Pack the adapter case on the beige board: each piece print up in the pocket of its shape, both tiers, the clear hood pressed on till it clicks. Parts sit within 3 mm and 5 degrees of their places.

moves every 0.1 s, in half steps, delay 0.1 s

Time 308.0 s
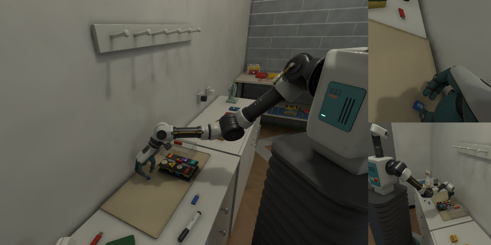C526 R449653427500600500412499453022t515528624i523565625m507565625r490540566l479539559e548596429

R503528497
R501520497
R501508497
R504500498
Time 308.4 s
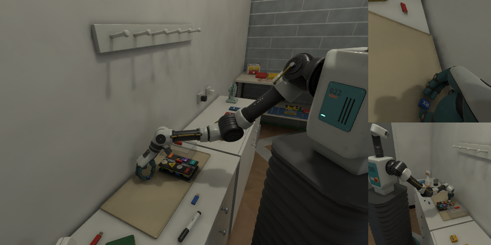C526 R449659427500600500412500453025t515527624i523567625m507566625r490540566l479539559e547595428

hold
hold
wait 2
Rt500504500i500497500m500495500
hold
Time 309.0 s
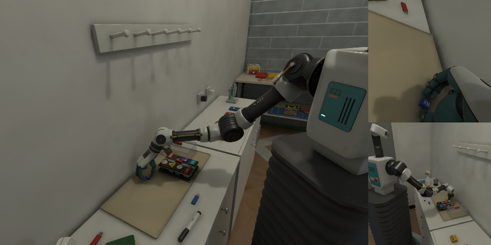C526 R449659427500600500412500453024t515527624i523567625m507566625r490540566l479539559e547595427

Rt500504500i500497500m500495500
Rt500504500i500497500m500495500
Ri500497500m500495500
Rt500504500i500497500m500495500
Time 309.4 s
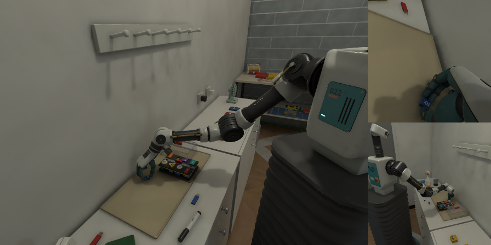C526 R449659427500600500412500453014t515532624i524562625m507560626r490540566l479539559e547595427

Rt500499500i500496500m500500499
hold
Rt500503499i500501500m499497499
Rt501510498i500500499m499494499r500500499
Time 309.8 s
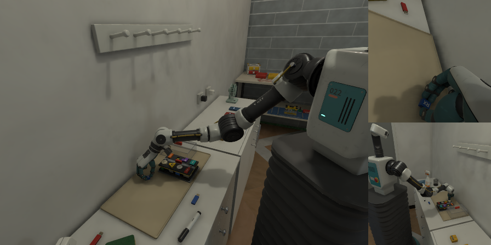C526 R449659427500600500412499453014t515531625i524559625m507559625r490540566l479539559e547595427

Rt501514496i499497499m499492498r500500497l501501498
Rt501515495i499494498m500492496
R504492498i499493498r500500497l501501497
R504462498r500500497
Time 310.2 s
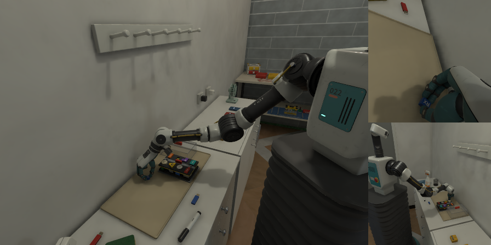C526 R449659427500600500412500453010t516534624i523560625m507558626r490540563l479540557e547595427

R508432503502504499500r500500497l500500498
R530426520500522500500t500514496r500500497l500500498
R557442535500542500500
R576462545500554500500r500501497l500501498
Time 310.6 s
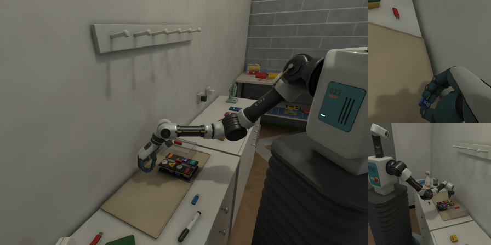C526 R453648430500600500407500462010t515533624i524560625m507558625r490540560l479540554e552597433

R582474547499560503500
R582484549499562503500
R580486549500562500500i499495498m499492496r499501498l500501498
R581486551500560500500
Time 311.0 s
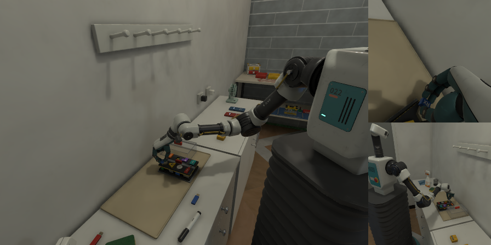C526 R469643440498600500400498504010t515533624i524560625m507558625r490541558l479541553e572601446

R578490548500558500500
R564508541500550500500r500502499
R547524531500538500500
R526520515500522500500
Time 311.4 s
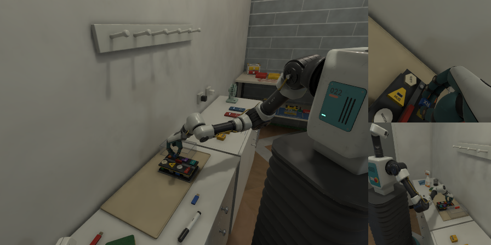C526 R484643449498600500409498541010t515533624i523560625m507558625r490543556l478542551e586598455

R510508503
R501500497
hold
hold
hold
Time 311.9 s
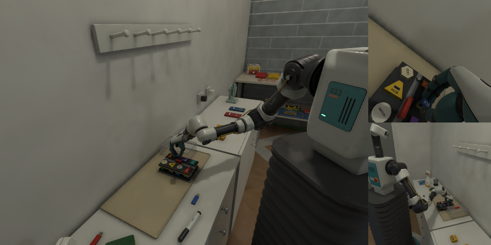C526 R486645451498600501411498547010t515533624i523560625m507558625r490543556l478542551e589599455

hold
R499498498
hold
R498498496
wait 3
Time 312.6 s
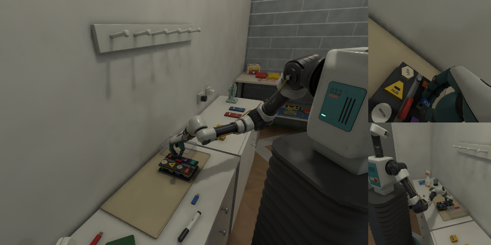C526 R486645451498600501411498546010t515533624i523560625m507558625r490543556l478542551e589599455

R499502498502496499500
R499508498502492499500
R501512497
R502512499
hold
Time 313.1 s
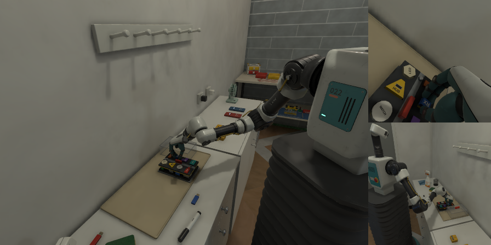C526 R486647451498600501410498543010t515533624i523560625m507558625r490543556l478542551e589599454

R499500498m499491496
hold
hold
R501496497
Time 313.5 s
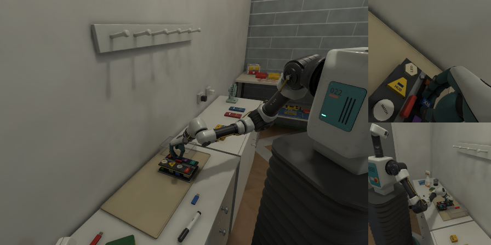C526 R486648451498600501410498543010t515533624i523560625m506558625r490543556l478542551e589600454

R501488497
R499480498
R499482498
hold
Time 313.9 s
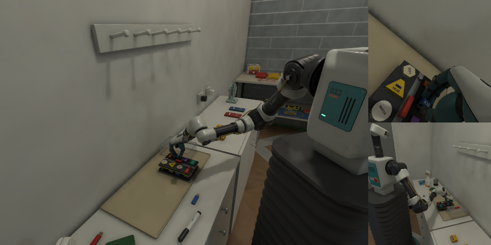C526 R486646451498600501410498543010t515533624i523560625m506558625r490543556l478542551e589599455

hold
hold
R498500496505488496500
R498502496509480494500
R498502496507484495500
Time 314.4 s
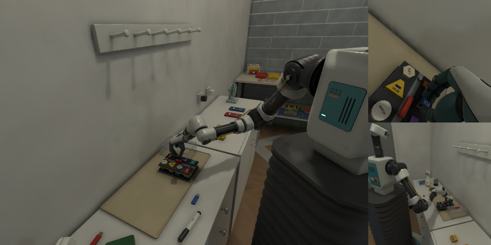C526 R486646451499600502409498541010t515533624i523560625m506558625r490543556l478542551e588598456

R501504497
R501506497
R501508497
R499506498
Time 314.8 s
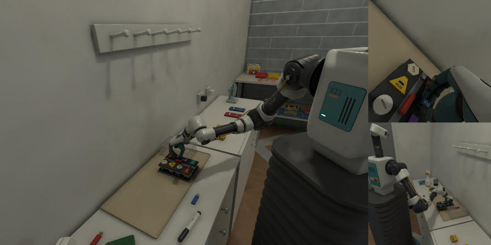C526 R486647451501600505406499534010t515533624i523560625m506558625r490543556l478542551e588599455

hold
hold
Rt500514496i499496499m499490495
hold
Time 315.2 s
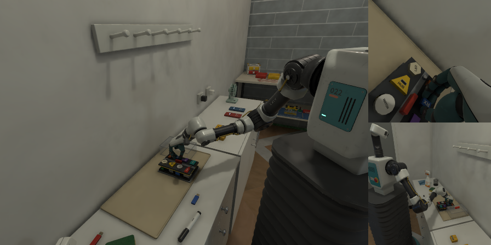C526 R486648451501600505406499534010t515533624i523560624m506558625r490543556l478542551e588599454

R501492497
R501484497
R501482497
R499488498
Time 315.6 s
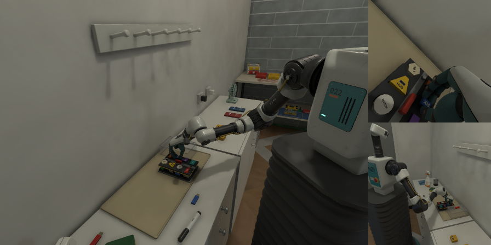C526 R486647451501600505406499534010t515533624i523560625m506557625r490543556l478542551e588599455

hold
hold
hold
R500498500496500506500
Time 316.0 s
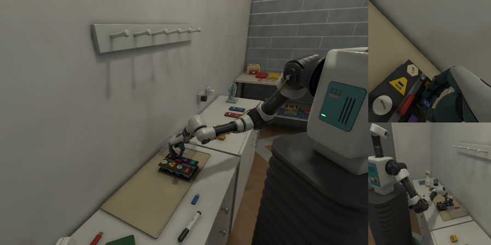C526 R486646451501600505406499534010t515533624i523560625m506557625r490543556l478542551e588598456

R501500502491498510500
R501502502
R501504497
R500508496t499513496
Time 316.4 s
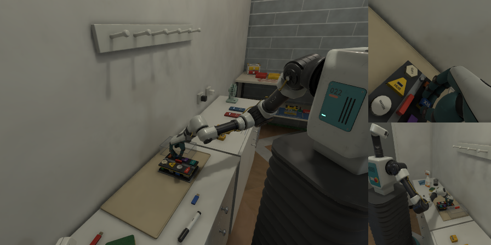C526 R486647451497600501406497533010t515533624i523560625m506557625r490543556l478542551e590596459

R498510496
hold
hold
hold
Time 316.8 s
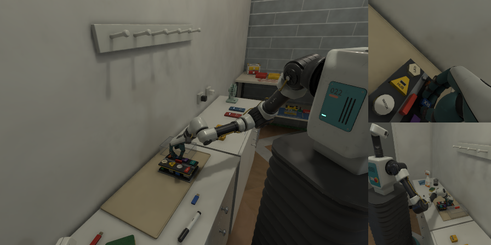C526 R486648451497600501406497533010t514533624i523560625m506558625r490543556l478542551e590597457

R502490499
R501480497
hold
hold
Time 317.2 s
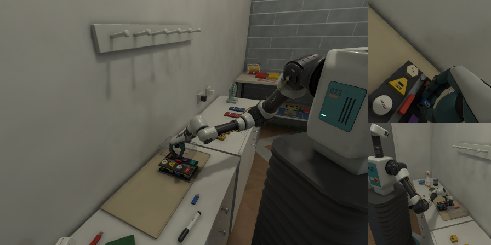C526 R486646451497600501406496533010t514533624i523560625m506558625r490543556l478542551e590596459

R499496498
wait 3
R502502499
R502506499499502503500
R501510497
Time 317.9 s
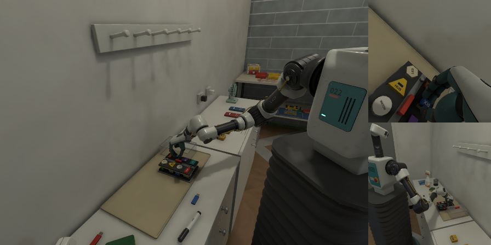C526 R486647451497600501406496533010t514533624i523560625m506558625r490543556l478542551e590596459

R499510498
R499506498
hold
hold
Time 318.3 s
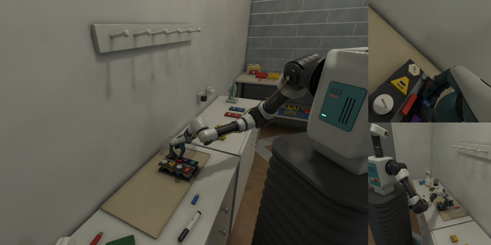C526 R486648451496600500406496534010t514533624i523560625m506558625r490543556l478542551e591597458

R501490497
R501482497
R499482498
hold
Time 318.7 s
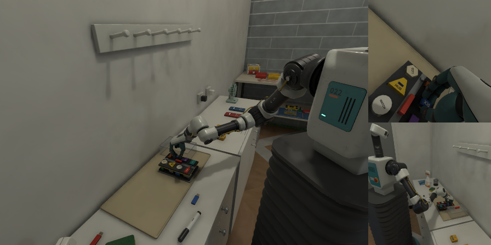C526 R486646451496600500406496534010t514533624i523560625m506558625r490543556l478542551e590596459

hold
hold
R492476481
R482458462
R467470434
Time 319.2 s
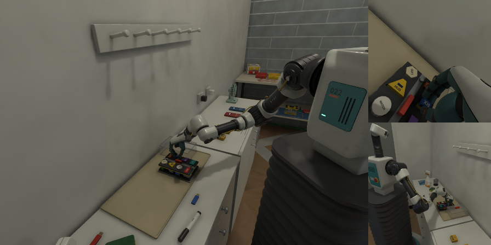C526 R485645450496600500406496534010t514533624i523560625m506558625r490543556l478542551e590596459

R456498414
R451516401501502502500
R450520399
R452524403
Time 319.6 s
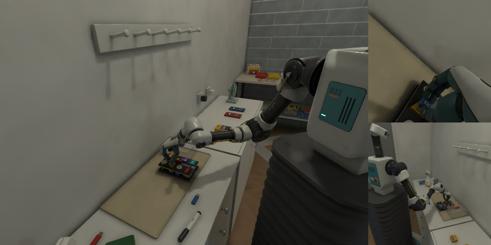C526 R477643434495600500406495535010t514533624i523560625m506558625r490543556l478542551e581608438

R458532413
R471554439
R487568469501500502500
R498548490
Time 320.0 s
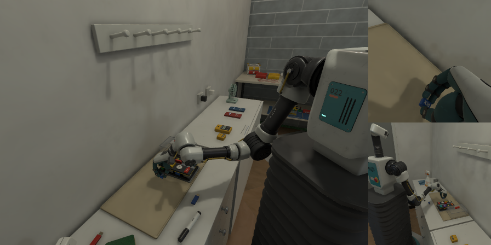C526 R468651417495600501406495535010t514533624i523560625m506558625r490543556l478542551e573612415

hold
hold
R502496499
hold
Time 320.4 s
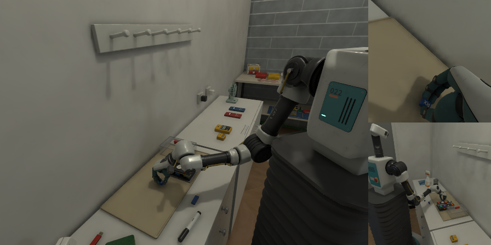C526 R468657416494600501407494535010t514533624i523560625m506558625r490543556l478542551e574612413

R502500499
R502502499497500499500
R503506501497500497500
R500506500
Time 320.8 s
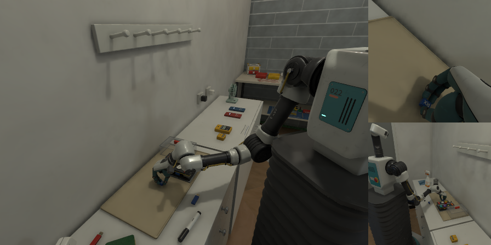C526 R468658416495600500406495535010t514533624i523560625m506558625r490543556l478542551e574612413

R500504500
R501500497
hold
hold
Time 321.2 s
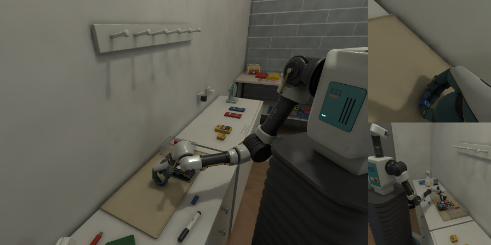C526 R468659416495600499406496535010t514533624i523560625m506558625r490543556l478542551e573612413

hold
hold
R504498498
hold
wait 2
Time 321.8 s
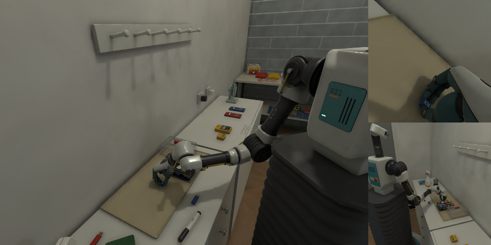C526 R468659416495600499406496535010t514533624i523560625m506558625r490543556l478542551e573612413

Rt499507498i500498500m500495498
Rt500499500i500499500m500499500
Rt500498500i500502500m500502500
Rt500496500i500504500m500504500
Rt500496500i500505500m500505500
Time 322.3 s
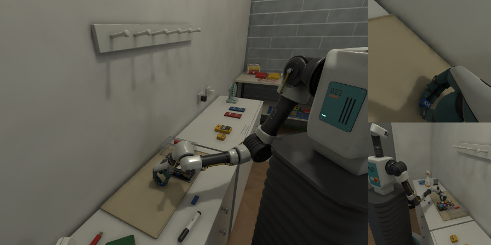C526 R468659416495600499406496535013t514531625i523561625m506559626r490543556l478542551e573612413

Ri500502500m500505500
Ri500501500r500499502l500499501
hold
Rm500501500r500497503l501497503
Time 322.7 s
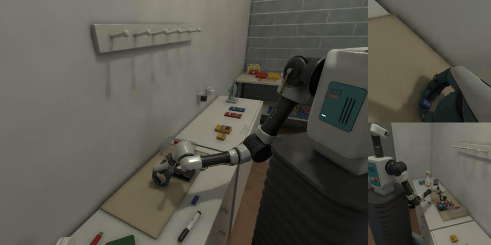C526 R468659416496600499406496535022t514528625i523565625m506565625r490543556l478541551e573612413

Rt501500500r500498506l501499505
R499498498501508497500i500501500r500499506l501499504
R499496498501524493500r500500504
R501496497501526491500r500500502l500500502
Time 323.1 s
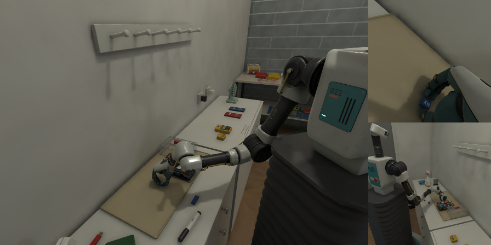C526 R468659416496600500407497537023t514528625i523565625m506566625r490540562l479539556e573612413

R501496497500514496500r500500502l500500502
Rr500500502
Rl500500502
hold
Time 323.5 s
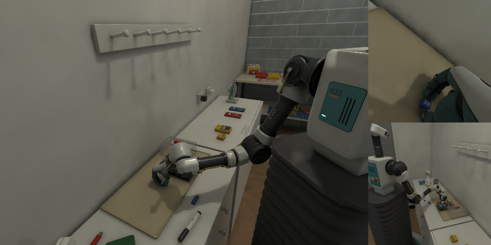C526 R468659416500600500412500548023t515528625i523566625m506566625r490540565l478539558e570611410

hold
hold
Rt500506500i501496500m500495500
hold
Rt500505500i500496500m500495500
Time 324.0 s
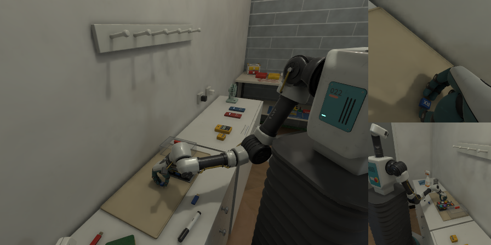C526 R468659416500600500412500548021t515529625i523565625m506564625r490540566l478539560e570611410

Rt500505500i500496500m500495500
Rt500500499i500496500m500499500
Rt500503499i500499500m500498499
Rt501509497i499498499m500496498r500500499l501500499
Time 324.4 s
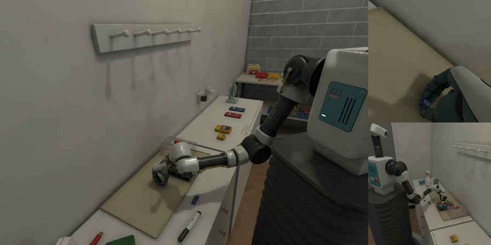C526 R468659416500600500412500548013t515533625i524561626m506560626r490540566l478539560e570611410

Rt501515496i499496498m500494497r500500497l501500497
R502478499t501515495i499494498m500493497
R503442503r500500497l501500497
R513422523r500500497l501501497
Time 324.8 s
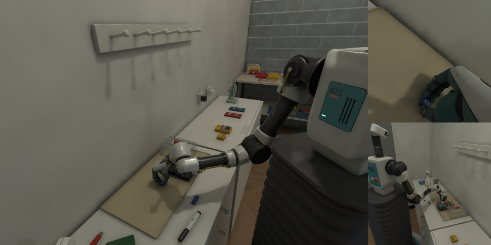C526 R468658416500600500412500548011t515535624i524561625m506560625r490540563l479539557e570611410

R530428553t501513496i499493498
R543448580r500500497l500500498
R549464594501500502500l500500498
R553474597r500501497l500500498
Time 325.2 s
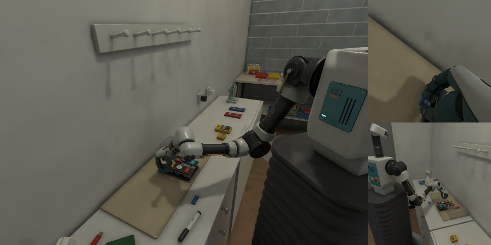C526 R473645426500600500412500548010t515535624i524560625m506560625r490540560l479540554e574611422

R553478597
R545494583
R534522562r499501499l500501499
R521532537
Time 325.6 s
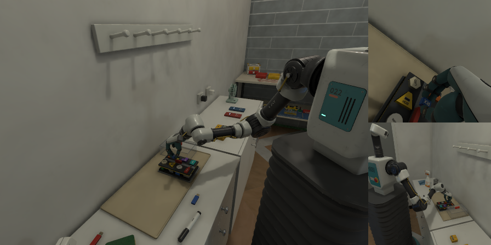C526 R483641446499600500412498548010t515535624i524560625m506560625r490541557l479540552e585602450

R510518513
Rr500501499l500501499
hold
hold
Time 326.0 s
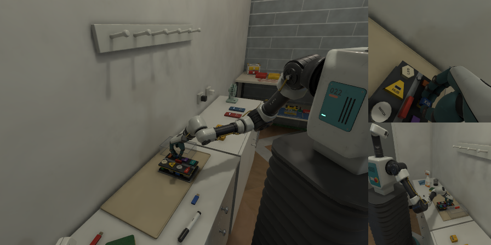C526 R486646451499600500412499548010t515535624i524560625m506560625r490542557l478541551e588599455

hold
hold
R499498498
R497496499
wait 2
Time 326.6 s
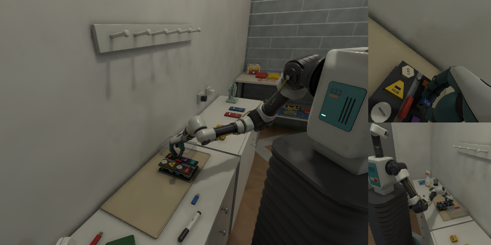C526 R486646451499600500412499548010t515535624i524560625m506560625r490542556l478542551e588599454

hold
R501502497501494502500
R503506497501490502500
R503510497501492502500
R501510497
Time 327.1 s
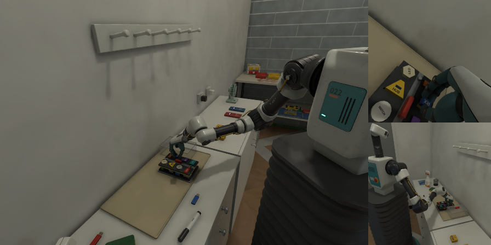C526 R486647451498600501410498544010t515535624i524560625m506560625r490542556l478542551e589599455

hold
R499500498
hold
hold
